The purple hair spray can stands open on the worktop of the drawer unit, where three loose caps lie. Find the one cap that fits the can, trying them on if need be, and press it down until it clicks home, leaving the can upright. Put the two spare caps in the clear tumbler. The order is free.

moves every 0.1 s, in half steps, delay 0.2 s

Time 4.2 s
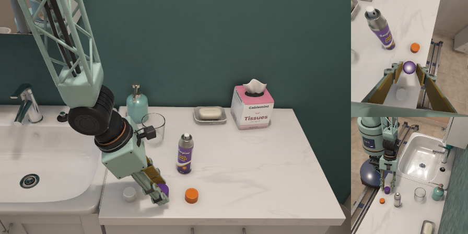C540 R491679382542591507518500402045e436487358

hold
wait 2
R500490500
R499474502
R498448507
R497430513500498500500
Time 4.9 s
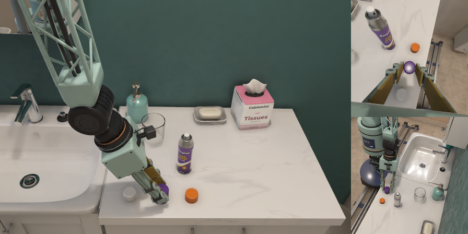C540 R491678383542591507518500402044e435487357

R497426519
R499430525500496500500
R498436532
R497440534500496500500
R497446536500496500500
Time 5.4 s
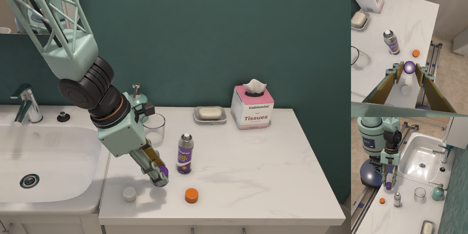C540 R490659387542591508520500402044e421473348

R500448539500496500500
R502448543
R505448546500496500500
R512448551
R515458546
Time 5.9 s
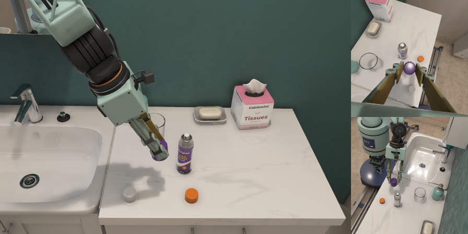C540 R490645398541591509523500403043e412467344

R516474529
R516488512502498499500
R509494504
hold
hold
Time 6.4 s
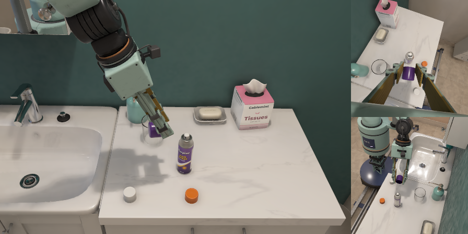C540 R493637406541591510524500403043e410467344

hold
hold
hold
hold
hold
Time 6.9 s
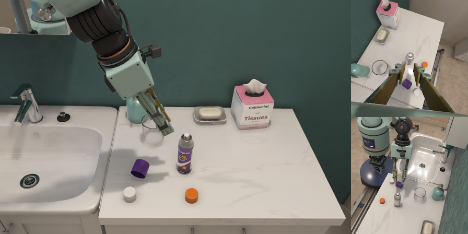C540 R493637406541591510524500403031e410466344

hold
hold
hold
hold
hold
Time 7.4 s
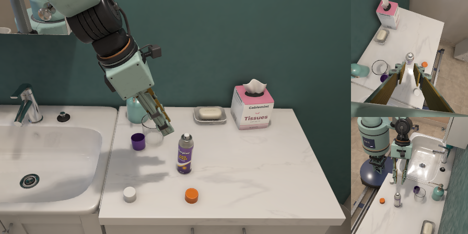C540 R493637406541591510524500403031e410466344

hold
R493502498500500500537
R484504496501498498500
R473508499503498495500
R464512504502496493500
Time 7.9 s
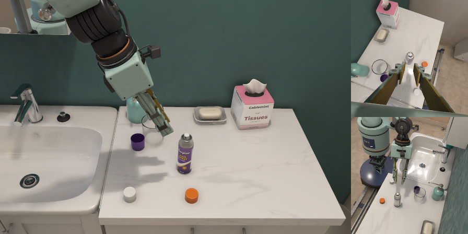C540 R492637406541590511525500403035e410466344

R463518508502496493500
R464520512502496493500
R468522513502494491500
R469522515502494491500
R469524517504494491500
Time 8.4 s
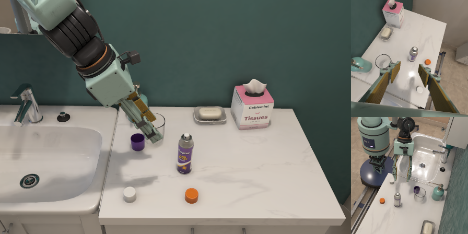C540 R482642408547587515529500404068e406466348

R470526521506494490500
R469528523506492490500
R464534529505490486500
R460542536505488482500
R456552543509488481500
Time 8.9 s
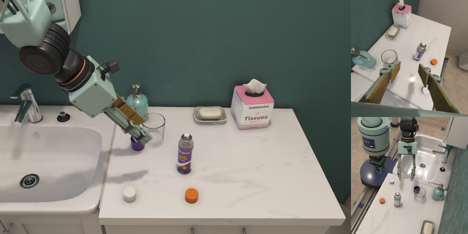C540 R474649414555581521536501407068e404471358

R455562548509486481500
R459570553509486481500
R472574549508490483500
R488568539505492488500
R501552525
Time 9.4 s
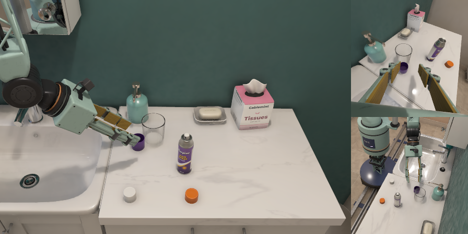C540 R463666426565569533545500411068e403490386

R508532512
R507514504
hold
hold
hold
